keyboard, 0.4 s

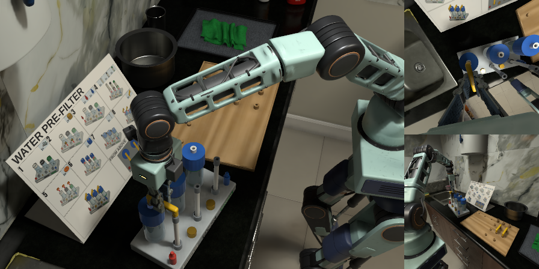R -87 869 561, -1 100 2, 51 -1 86, 12. Base. Camera 1082, 0 75 66, 100 0 0

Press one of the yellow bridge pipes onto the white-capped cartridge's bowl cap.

> d1 f20 w1 i1 x12
